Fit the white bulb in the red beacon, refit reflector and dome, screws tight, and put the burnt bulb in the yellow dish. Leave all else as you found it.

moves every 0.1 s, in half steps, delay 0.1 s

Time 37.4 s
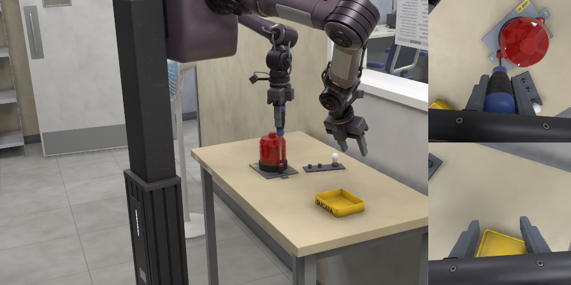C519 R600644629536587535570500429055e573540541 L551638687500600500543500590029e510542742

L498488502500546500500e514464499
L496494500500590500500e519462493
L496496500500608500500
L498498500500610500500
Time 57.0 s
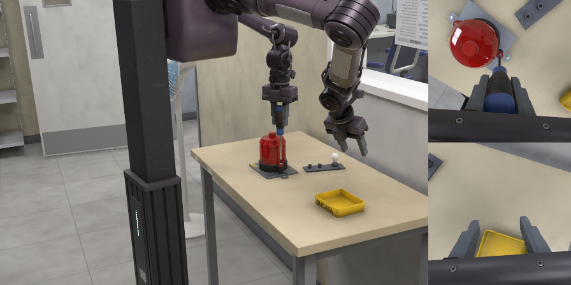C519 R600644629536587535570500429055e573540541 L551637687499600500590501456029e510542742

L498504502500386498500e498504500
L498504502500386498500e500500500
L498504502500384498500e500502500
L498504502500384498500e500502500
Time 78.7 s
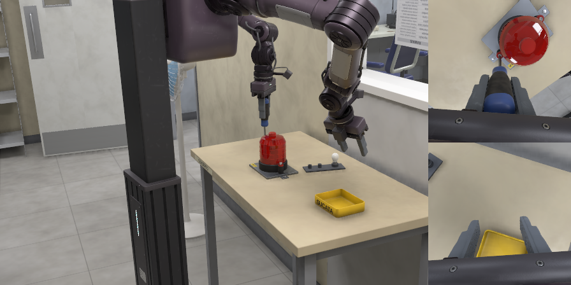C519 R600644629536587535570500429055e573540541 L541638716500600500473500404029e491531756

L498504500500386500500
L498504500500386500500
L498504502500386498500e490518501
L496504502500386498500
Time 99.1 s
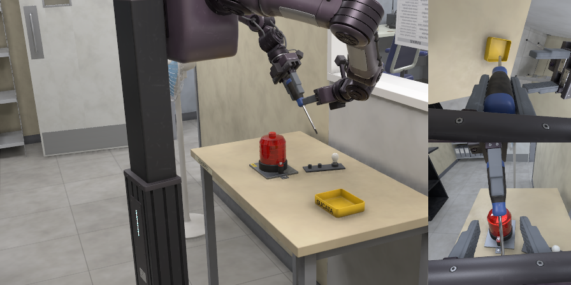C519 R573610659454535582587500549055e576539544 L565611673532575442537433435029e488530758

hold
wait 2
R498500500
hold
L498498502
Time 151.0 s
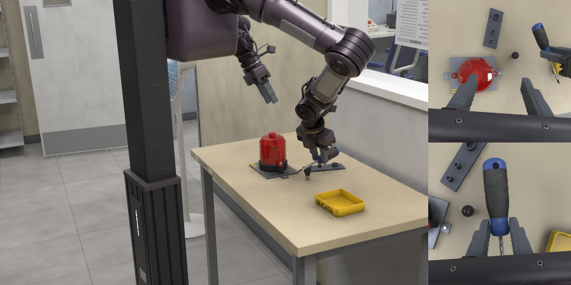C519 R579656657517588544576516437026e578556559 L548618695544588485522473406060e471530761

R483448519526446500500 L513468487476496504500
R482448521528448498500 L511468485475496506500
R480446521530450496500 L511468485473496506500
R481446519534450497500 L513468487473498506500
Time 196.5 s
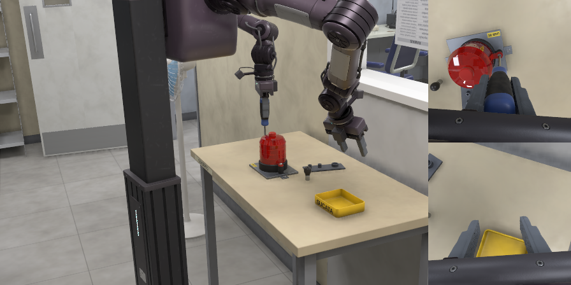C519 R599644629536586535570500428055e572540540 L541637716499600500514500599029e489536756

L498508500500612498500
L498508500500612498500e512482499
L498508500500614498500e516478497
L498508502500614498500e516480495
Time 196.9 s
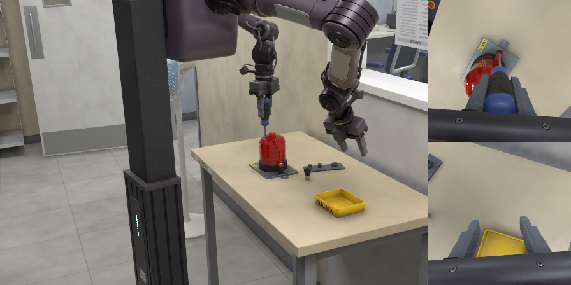C519 R599644629536586535570500428055e572540540 L541637716499600500584501554029e491531756

L498508502500612498500e512482497
L498508502500612498500e514482495
L498506500500614498500e514482495
L498504500500614498500
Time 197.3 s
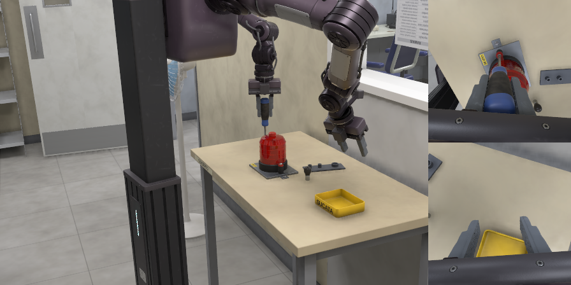C519 R600644629536586535570500428055e572540540 L542637716499600500596501472029e494527755

L498504500500612498500
L498504500500612498500e508496495
L498504500500614498500e500504500
L498504500500614498500e498504502
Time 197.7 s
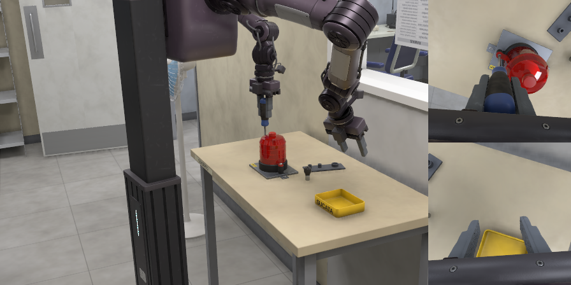C519 R600644629536586535570500428055e572540540 L541637716499600500541501409029e496525755

L498504500498612498500e498506500
L498504502498612498500
L498504500498612498500e498504500
L498504500500612498500
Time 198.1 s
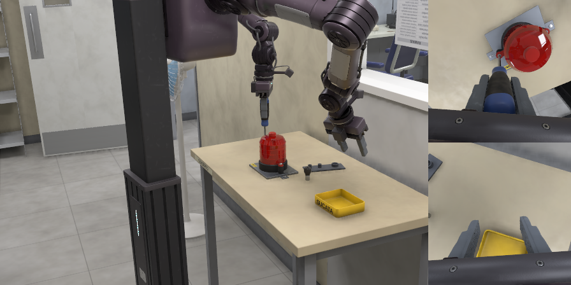C519 R600644629536586535570500428055e572540540 L541637716499600500468500405029e496524755

L498504500500614498500e498504502
L498504500498614498500
Re502502504 L496504502498604498500e498502502
L498496500500564498500e492510503
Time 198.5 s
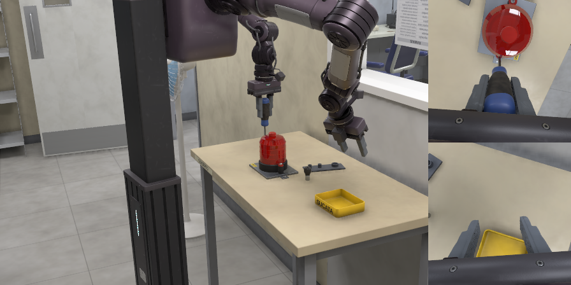C519 R600644629536586535570500428055e572540540 L541637716499600500405499470029e496524755

L498488500500514498500
L498488500500458498500
L498494500500412500500
L498498500500392500500
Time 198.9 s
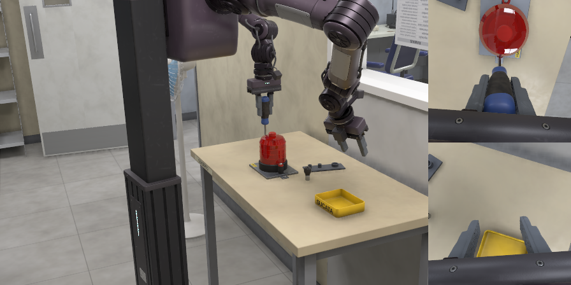C519 R600644629536586535570500428055e572540540 L541636716500600500410500456029e494526756

L498498500500388500500
L498500500500388500500
L498500500500390498500
L498498500500388498500e496510500
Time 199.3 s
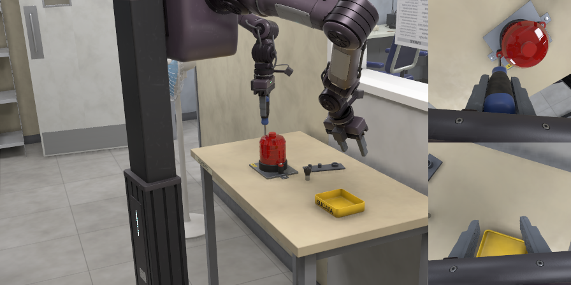C519 R600644629536586535570500428055e572540540 L542636716500600500485500401029e490532757

L498498500500388500500
L498498500500388500500
L496500500500388500500e496518498
L498500502500390500500
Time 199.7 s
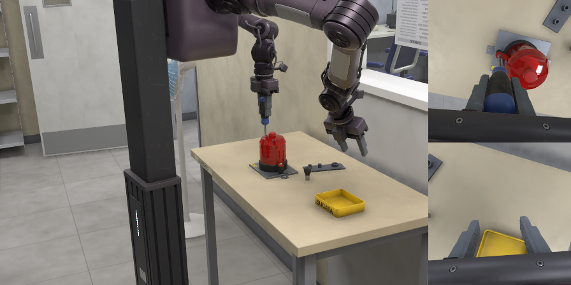C519 R600644629536586535570500428055e572540540 L542636716500600500557500418029e489534757

L498498502500390500500
L498498500500388500500
L498498500502388500500e498514498
L496498502502388500500
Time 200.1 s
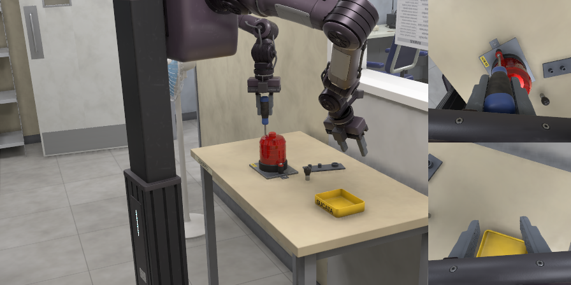C519 R600644629536586535570500428055e572540540 L542636716500600500599500489029e487538757

L496500500500388500500
L498500500500388500500
L496498502500388500500e498510498
L496498500500388498500e504494500
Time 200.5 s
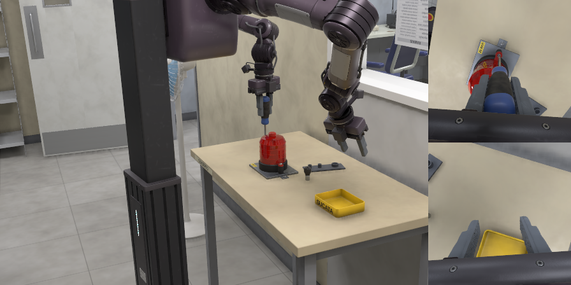C519 R600644629536586535570500428055e572540540 L541636716500600500566500575029e485542756

L498498500500388498500
L498498500500390500500e500506498
L496502500500396500500e508494499
L498508498500436500500
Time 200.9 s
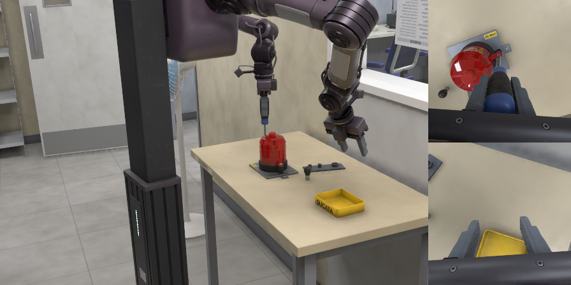C519 R600644629536586535570500428055e572540540 L541636716500600500498500600029e485542756

L498514498
hold
L496504502500500498500
hold
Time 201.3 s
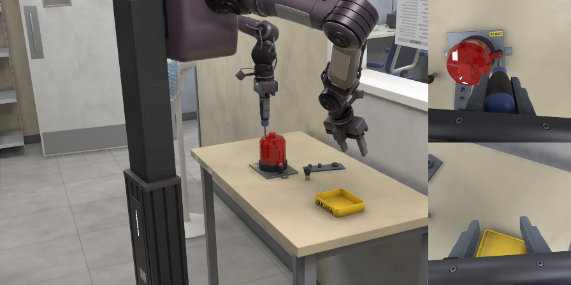C519 R600644629536586535570500428055e572540540 L541637716499600500480500598029e486542756

hold
L498506500500548500500
L500506500500596500500e514486499
L498506500500612500500
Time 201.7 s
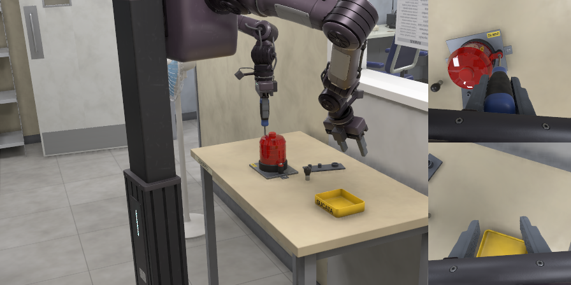C519 R600644629536586535570500428055e572540540 L541637716499600500514500599029e486540756

L498506502500614498500
L498506502500614498500e510482501
L498506500500614498500
L498506500500614498500
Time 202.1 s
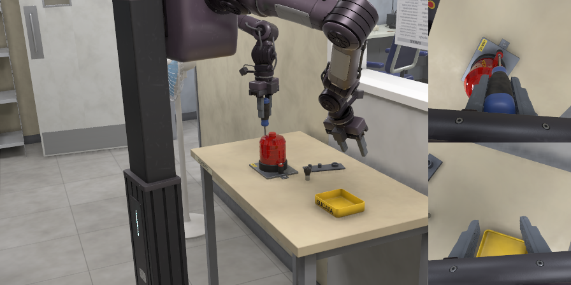C519 R600644629536586535570500428055e572540540 L541637716499600500578501563029e488537756

L498506500500614498500
L498506500500614498500e516478497
L498506500500614498500
L498506500500614498500
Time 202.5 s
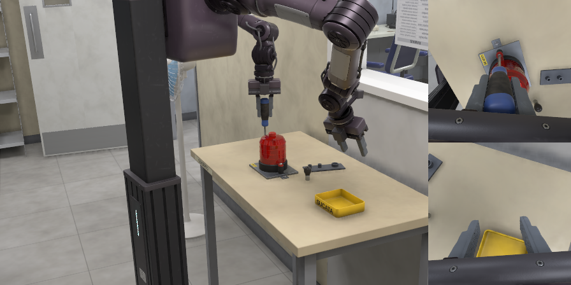C519 R600644629536586535570500428055e572540540 L541637716499600500596501472029e491532756

L498506500500614498500
L498506500500614498500e516478495
L498506500500612498500
L498506500500614498500
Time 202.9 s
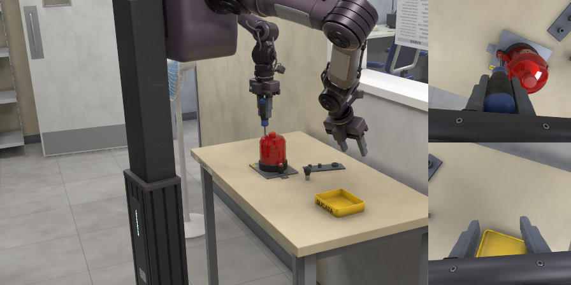C519 R600644629536586535570500428055e572540540 L541637716499600500542501409029e495527755

L498506500500614498500
L498506500498614498500e504494498
L498506500498614498500e500500500
L496506500498614498500e498504500
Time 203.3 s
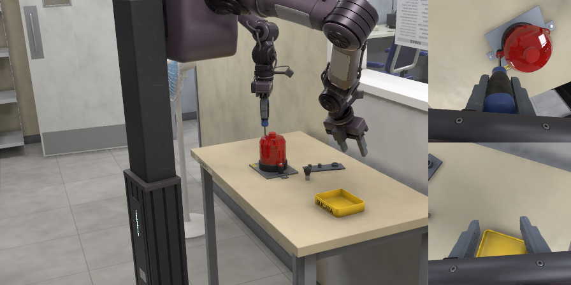C519 R600644629536586535570500428055e572540540 L541637716499600500469500405029e496524754

L498506500498614498500e496510500
L498506500498614498500e498506500
L498504500498606498500e500500500
L496496500500566498500e494508502
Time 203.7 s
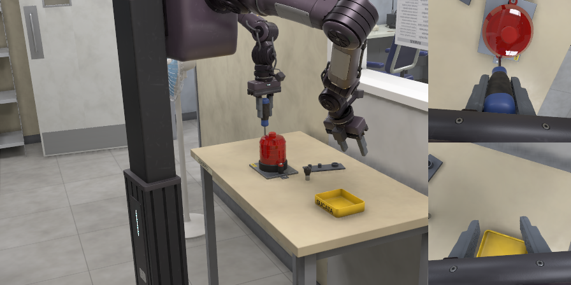C519 R599644629536586535570500428055e572540540 L541637716499600500405499469029e496524755

L498488500500516498500
L498490500500458498500
L496496500500412500500
L498498500500392500500
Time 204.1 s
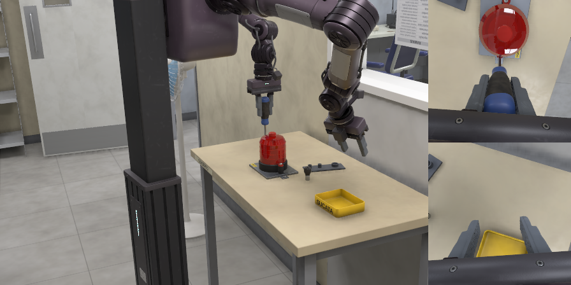C519 R600644629536586535570500428055e572540540 L541636716500600500410500455029e494526756

L498498500500388500500
L498498500500388500500
L498498500500388498500
L498500500500390498500e498512498
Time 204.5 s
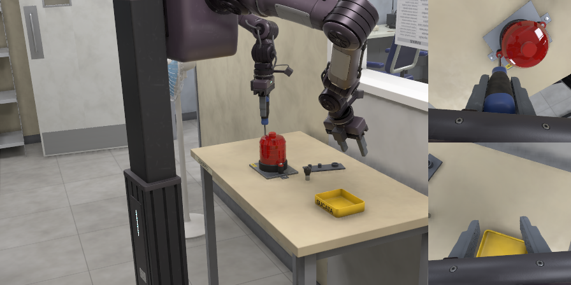C519 R600644629536586535570500428055e572540540 L541636716500600500486500401029e490532757

L498500500500390500500
L498498500500388500500
L498498502500388500500e494516500
L498498502500388500500
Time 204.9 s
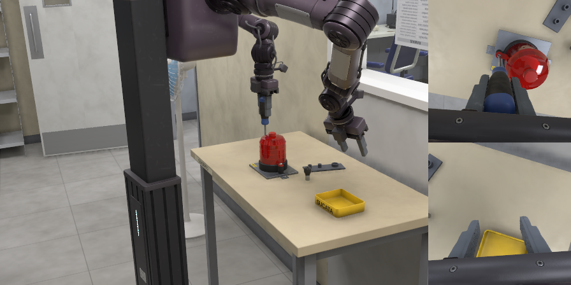C519 R600644629536586535570500428055e572540540 L541636716500600500565500424029e488535757

L498498500500388500500
L496500500500388500500
L498500500500390500500e498512498
L498498502502390500500
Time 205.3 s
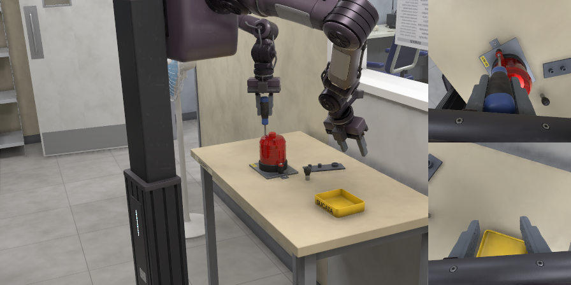C519 R600644629536586535570500428055e572540540 L541636716500600500600500499029e486539757

L498498502502388500500
L496500500500388500500
L496500500500388500500e496514498
L496498500500388498500e502496500
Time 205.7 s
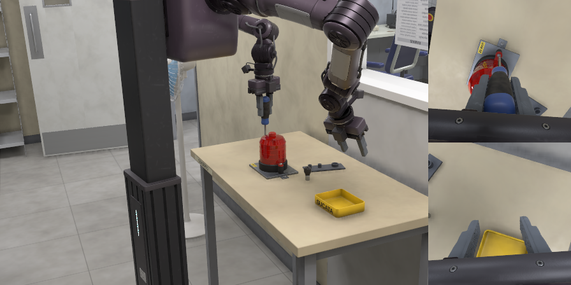C519 R600644629536586535570500428055e572540540 L541636716500600500574500567029e485542756

L498498500500388498500
L498498500500388500500e502504498
L496500500500396500500e506494500
L498506500500436500500
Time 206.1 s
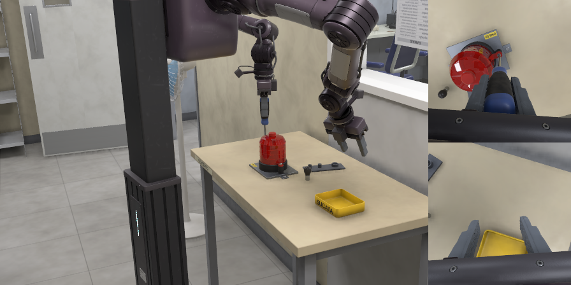C519 R600644629536586535570500428055e572540540 L541636716500600501489499599029e485542756

L498514500
L496512500
hold
L496506502500500498500
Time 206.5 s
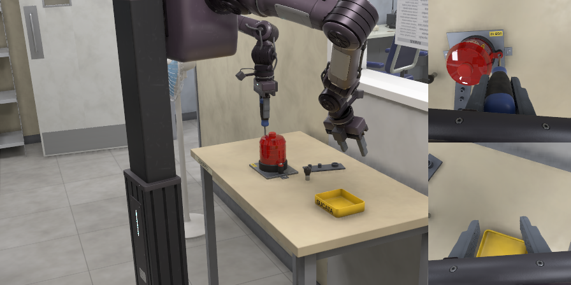C519 R600644629536586535570500428055e572540540 L541637716500600500479500598029e485542756

hold
hold
L498506500500548500500
L498506500500596500500e514484499
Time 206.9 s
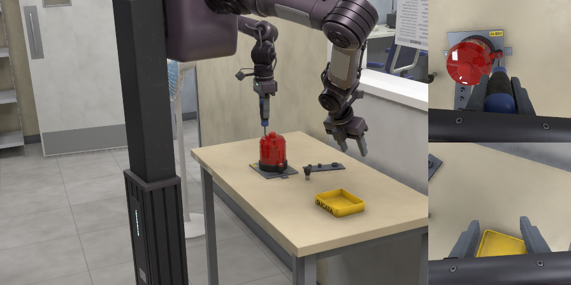C519 R600644629536586535570500428055e572540540 L541637716500600500494500600029e485542756

L498506500500612500500
L498506502500614500500
L498506502500614498500
L498506502500612498500e514480499
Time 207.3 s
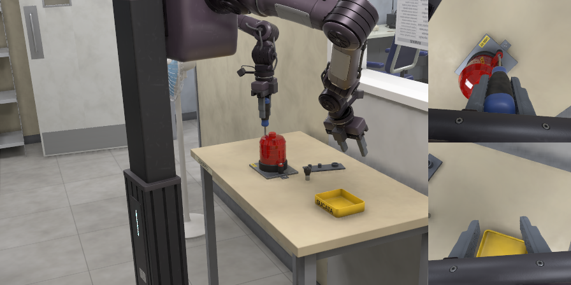C519 R600644629536586535570500428055e572540540 L542637716499600500563501578029e487539756

L498506500500614498500
L498506500502614498500
L498506500500614498500
L498506502500614498500e512480499
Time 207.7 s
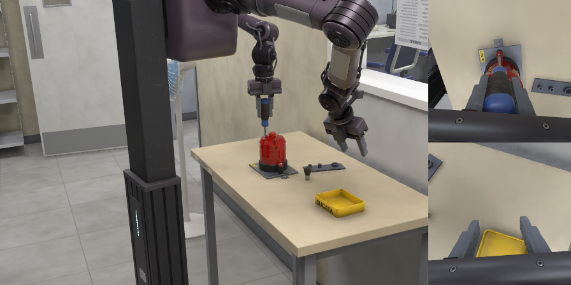C519 R600644629536586535570500428055e572540540 L541637716499600500600501504029e490534756

L498506500500614498500
L498506500500614498500
L498506500500614498500e516478495
L498506500500614498500
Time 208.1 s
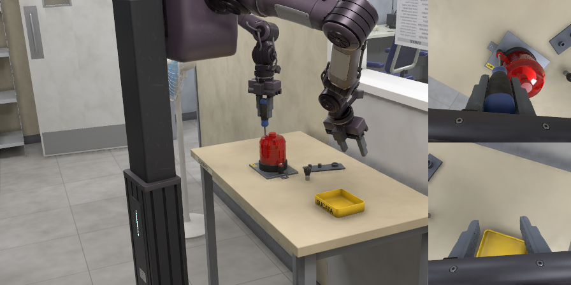C519 R600644629536586535570500428055e572540540 L541637716499600500560501420029e494528755

L498506500500614498500
L498506500498614498500
L498506500498614498500e504494498
L498506500498614498500e500502500
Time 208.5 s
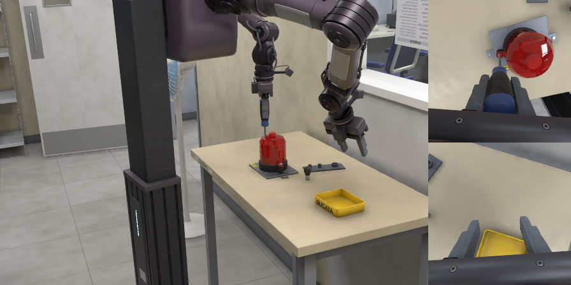C519 R600644629536586535570500428055e572540540 L541637716499600500479500402029e496525754

L498506500498614498500e498502502
L496506500498614498500e498500502
L496506500498614498500e496506502
L498504500498606498500
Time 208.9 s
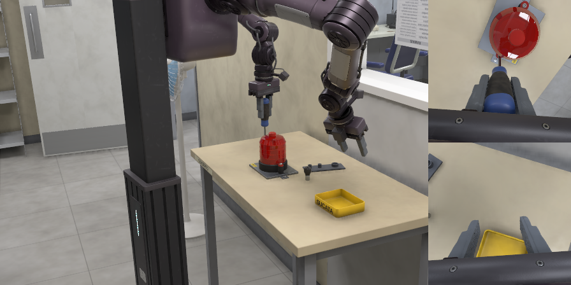C519 R600644629536586535570500428055e572540540 L541637716499600500418499443029e496524755

L498496500500566498500
L498488500500516498500
L498488500500458498500
L496494498500412500500
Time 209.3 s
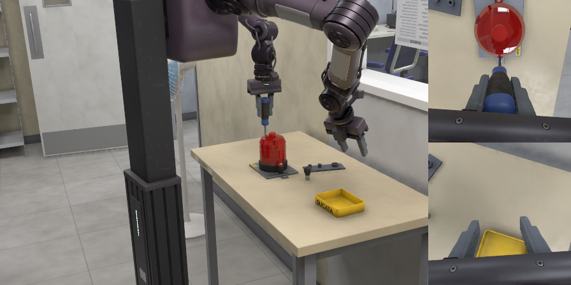C519 R600644629536586535570500428055e572540540 L542636716500600500404500472029e496523755

L496498498500392500500
L498500502500388500500
L498500502500388500500
L498498500500390498500e492516501
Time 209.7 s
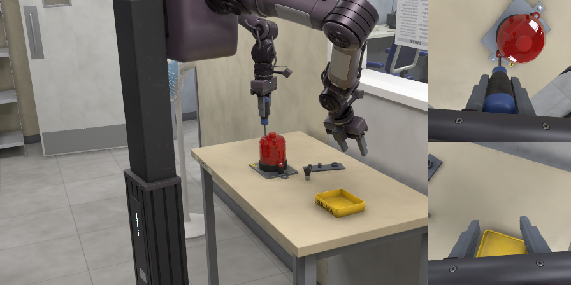C519 R600644629536586535570500428055e572540540 L541636716499600500465500406029e492530756

L500498500500390498500
L498500500500388500500
L498500500500388500500e498510500
L498498500500388500500
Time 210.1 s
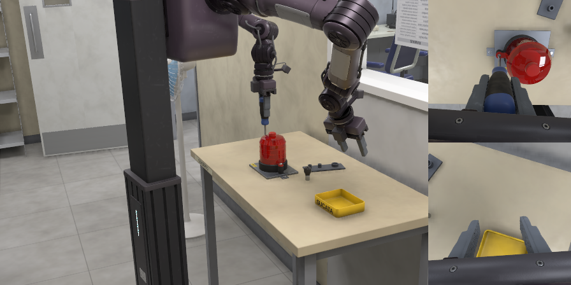C519 R600644629536586535570500428055e572540540 L541636716500600500538500407029e490532757

L498498500500388500500
L498500502502388500500
L498498502500390500500e496516498
L498498500500390500500
